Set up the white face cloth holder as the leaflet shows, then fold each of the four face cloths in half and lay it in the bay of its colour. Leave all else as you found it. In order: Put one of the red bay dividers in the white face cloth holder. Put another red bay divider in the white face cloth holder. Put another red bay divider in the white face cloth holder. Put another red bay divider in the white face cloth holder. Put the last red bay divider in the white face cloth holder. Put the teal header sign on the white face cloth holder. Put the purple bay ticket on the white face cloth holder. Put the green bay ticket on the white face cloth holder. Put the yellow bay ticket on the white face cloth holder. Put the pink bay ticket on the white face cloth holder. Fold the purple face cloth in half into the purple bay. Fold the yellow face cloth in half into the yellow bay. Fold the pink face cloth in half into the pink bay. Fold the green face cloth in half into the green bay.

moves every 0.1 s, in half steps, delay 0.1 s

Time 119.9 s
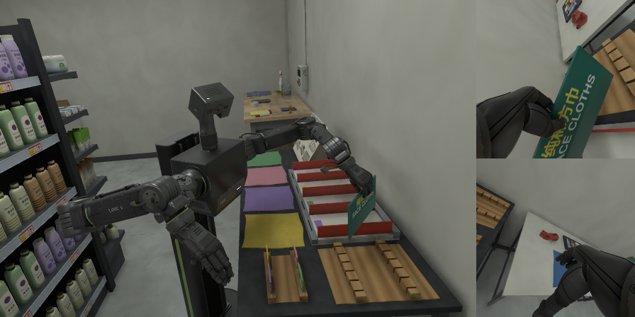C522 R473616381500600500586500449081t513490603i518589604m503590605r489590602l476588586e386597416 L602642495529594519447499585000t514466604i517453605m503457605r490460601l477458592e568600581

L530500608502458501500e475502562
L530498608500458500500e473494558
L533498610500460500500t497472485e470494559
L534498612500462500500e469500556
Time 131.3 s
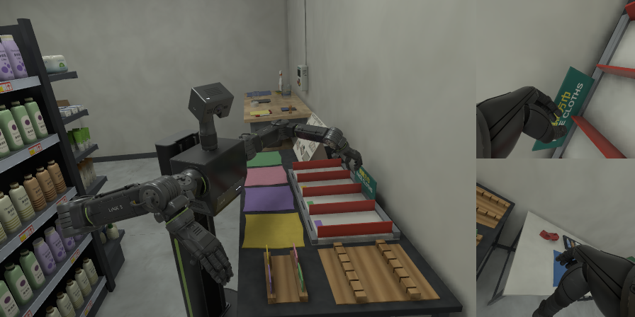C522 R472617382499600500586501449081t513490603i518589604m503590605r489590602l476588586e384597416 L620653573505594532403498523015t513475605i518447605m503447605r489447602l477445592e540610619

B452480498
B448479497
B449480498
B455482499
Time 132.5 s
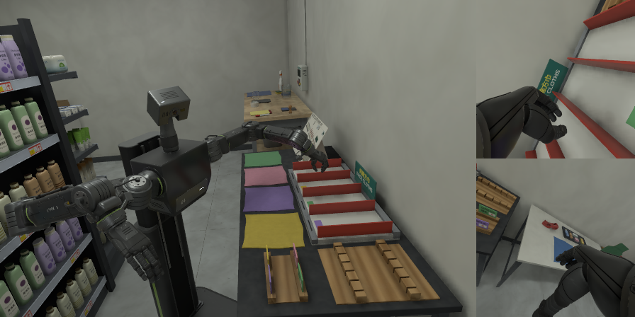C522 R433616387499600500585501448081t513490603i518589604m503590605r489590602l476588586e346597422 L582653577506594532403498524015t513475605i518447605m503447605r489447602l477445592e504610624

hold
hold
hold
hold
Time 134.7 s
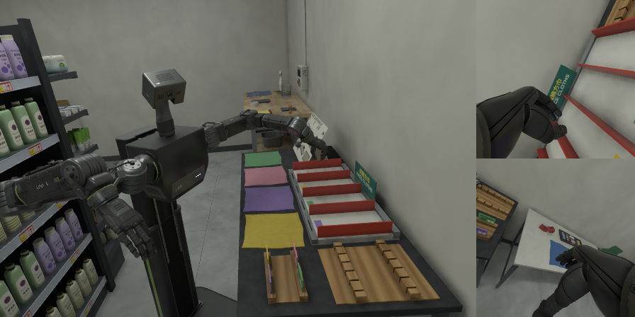C522 R432601387500600500585500448081t513490603i518589604m503590605r489590602l476588586e345582422 L582638577506594532403498524015t513475605i518447605m503447605r489447602l477445592e504595624

L459504429
L446508407
L439510391
Re500500500 L436512385e549468449
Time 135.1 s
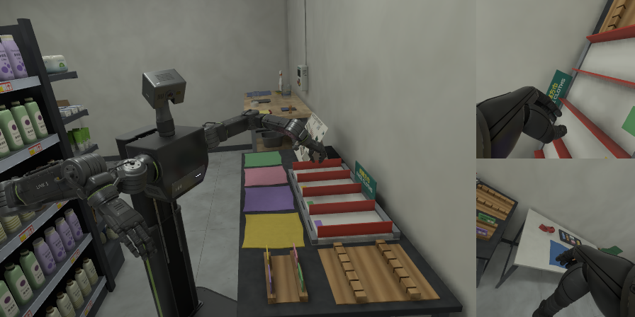C522 R432601387500600500585500448081t513490603i518589604m503590605r489590602l476588586e346582422 L577638568506594532403498524015t513475605i518447605m503447605r489447602l477445592e507595621

L434512384e553444438
L435510386e554420422
L433512390e554414406
L433512390e552416394
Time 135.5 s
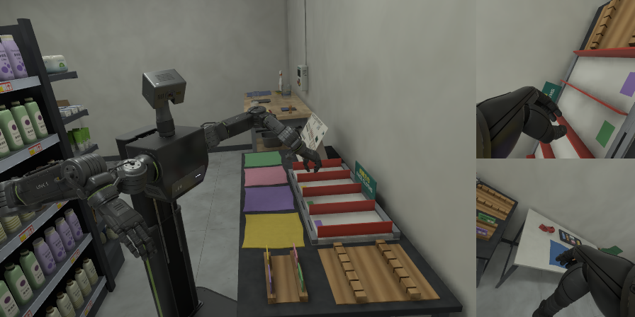C522 R432601387500600500585500448081t513490603i518589604m503590605r489590602l476588586e346582422 L566641549507595532403499524015t513475605i518447605m503447605r489447602l477445592e515588612

L434516388e548424380
L435516386e543434368
L436518385e536444360
L434518384e525446351
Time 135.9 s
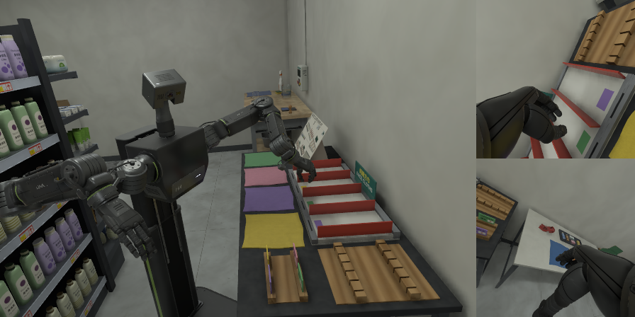C522 R432601387500600500585500448081t513490603i518589604m503590605r489590602l476588586e345582422 L556643531507594533403499524015t513475605i518447605m503447605r489447602l477445592e523575594

L434520384495500502500e510444350
L434518384489500503500e499452358
L435516382482500504500e494470374
L433516381478500506500e487476379
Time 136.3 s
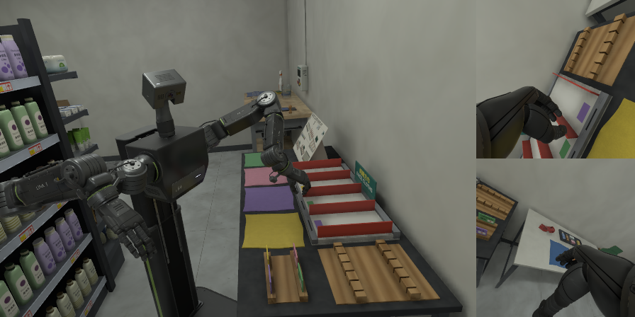C522 R432601387500600500585500448081t513490603i518589604m503590605r489590602l476588586e345582422 L546646511506595531403499524015t513475605i518447605m503447605r489447602l477445592e526567570

L431518380476500507500e485490387
L431520380474500506500e485504391
L431520380475500504500e487520399
L431522380475500504500e487530404
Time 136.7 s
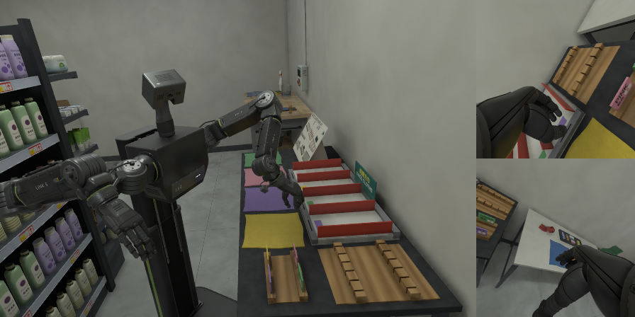C522 R432601387500600500585500448081t513490603i518589604m503590605r489590602l476588586e345582422 L535649491503598519403499524015t513475605i518447605m503447605r489447602l477445592e524564551

L433524381474500506500e483536406
L435526382474500506500
L437528386474500506500
L439530391475500504500
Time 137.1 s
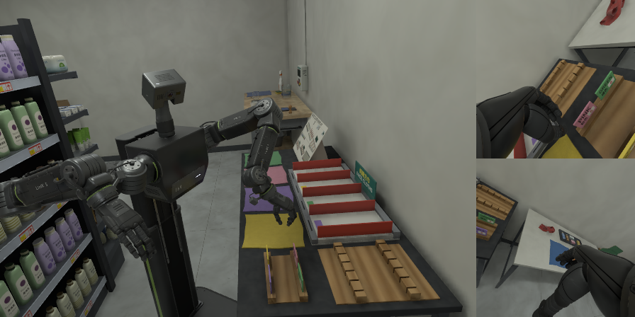C522 R432601387500600500585500448081t513490603i518589604m503590605r489590602l476588586e345582422 L525653471501600506403499524015t513475605i518447605m503447605r489447602l477445592e522569535

L443534396475502504500
L447540402475502504500
L450552408479500505500e477582435
L455566416485500503500e479606443
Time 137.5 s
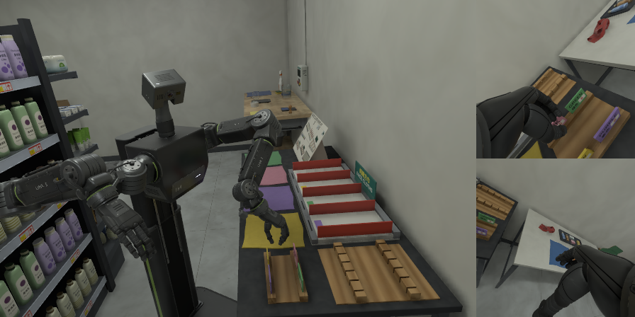C522 R432601387500600500585500448081t513490603i518589604m503590605r489590602l476588586e345582422 L515659453498600493403500524015t513475605i518447605m503447605r489447602l477445592e518577523

L464570432e483616456
L474566452e482604467
L486548472e488574484
hold
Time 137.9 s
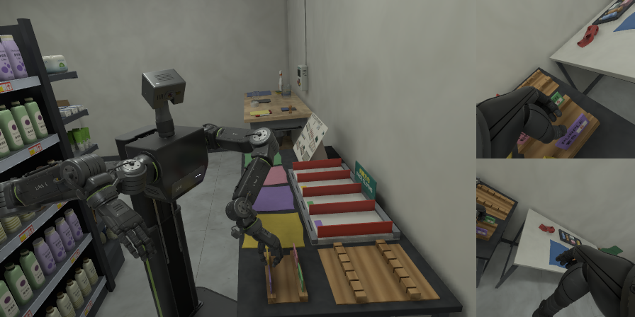C522 R432601387500600500585500448081t513490603i518589604m503590605r489590602l476588586e345582422 L509670440496599488403499524015t513475605i518447605m503447605r489447602l477445592e515594515

hold
hold
L501500503
hold
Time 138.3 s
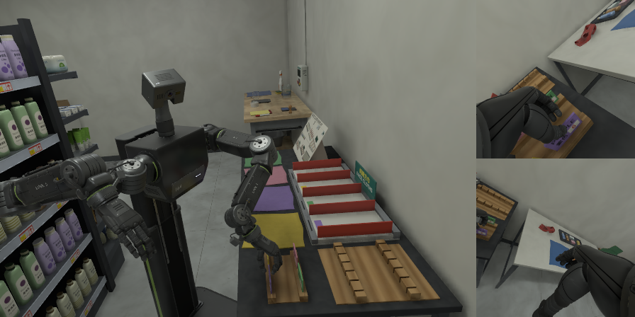C522 R432601387500600500585500448081t513490603i518589604m503590605r489590602l476588586e345581423 L508673439496599487403500524015t513475605i518447605m503447605r489447602l477445592e514599514

L501502503
L501506503e501512503
L500514504e501526503
L500524504498500499500e499536502
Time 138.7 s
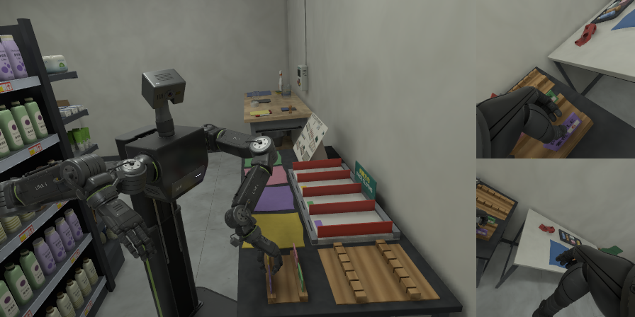C522 R432601387500600500585500448081t513490603i518589604m503590605r489590602l476588586e345581423 L508674438497599487403500524015t513475605i518447605m503447605r489447602l477445592e514599514

L500532504e498542504
L501536503e496542503
L501534503e495542502
L501528503e495538502
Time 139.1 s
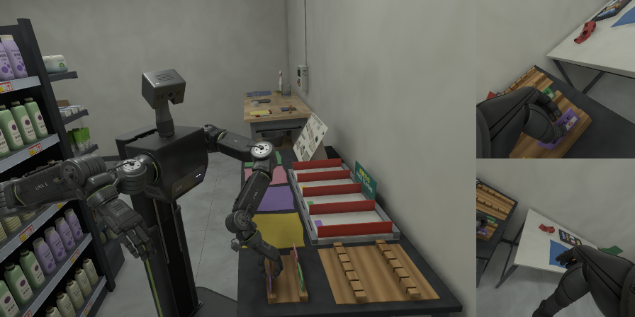C522 R432601387500600500585500448081t513490603i518589604m503590605r489590602l476588586e345582422 L508679439497599486403500524015t513475605i518447605m503447605r489447602l477445592e514605515

L500520504e496530503
L500512504
hold
hold
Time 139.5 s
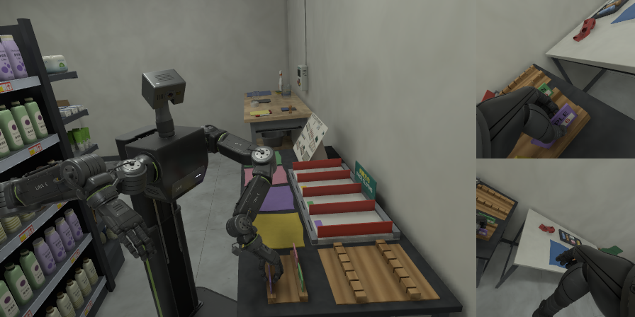C522 R432601387500600500585500448081t513490603i518589604m503590605r489590602l476588586e345582422 L508682439497599486403500524015t513475605i518447605m503447605r489447602l477445592e514610516

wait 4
L500498504
hold
hold
L501498503
hold
hold
Lt500494500i500504500m500505500r500504500l500505500
hold
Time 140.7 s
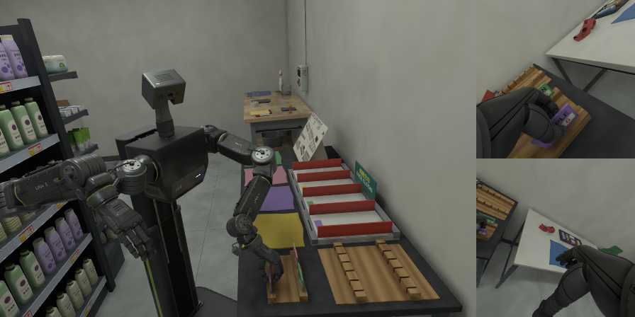C522 R432601387500600500585500448081t513490603i518589604m503590605r489590602l476588586e345582422 L509682439497599486403500524015t513474605i518447605m503447605r489447602l477445592e514610516

Li500505500m500505500r500504500l500506500
Lt500495500i500505500m500506500r500505500l500506500
Lt500495500i500505500m500505500l500506500
Lt500498500m500505500r500505500l500505500
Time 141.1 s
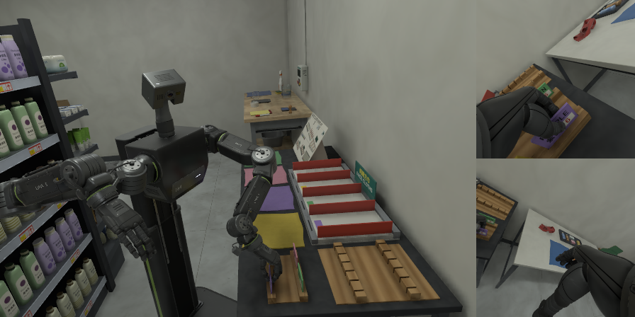C522 R432601387500600500585500448081t513490603i518589604m503590605r489590602l476588586e345582422 L509682439497599486403500524003t513469605i518453606m503454606r489452602l477452592e514610516

Lt501489495i500506497m501502498r500506500l500504500
Lt502477489i499511495m501504497
Lt504468482i499516492m501506495
Lt503471484
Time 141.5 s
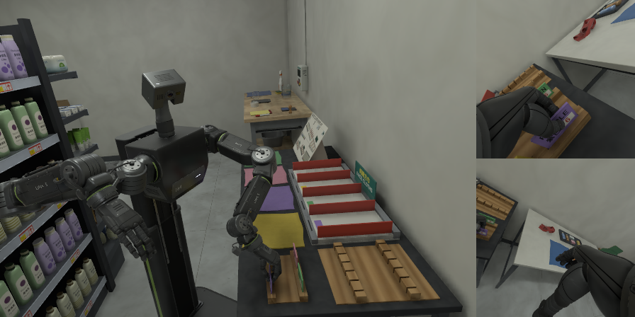C522 R432601387500600500585500448081t513490603i518589604m503590605r489590602l476588586e345582422 L508682439497599486403500524000t513466604i517453605m504456605r489458602l476457592e514610516

Li500517492m500508496r501505498
Li502517492
hold
hold
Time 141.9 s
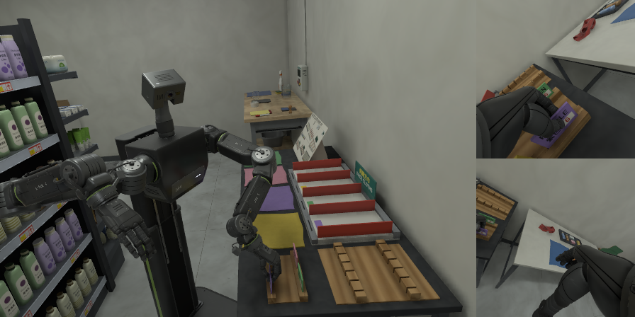C522 R432601387500600500585500448081t513490603i518589604m503590605r489590602l476588586e345582422 L508682439497599486403500524000t514465604i518454605m503456605r489459602l477457592e514610516

hold
L499488502
L499474502e504498505
L498456504e510488510
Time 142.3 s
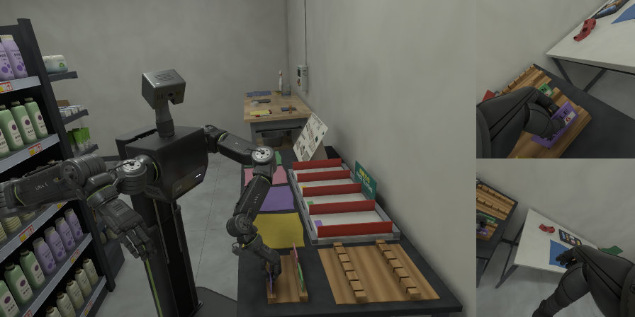C522 R432601387500600500585500448081t513490603i518589604m503590605r489590602l476588586e345582422 L509682439497599486403500524000t515466604i519454605m503457604r489460602l477457592e514610516

L498442504e511466506
L500434504e508444498
L501430507e509428500
L506430515t500472484m501506497r501504498e510422503
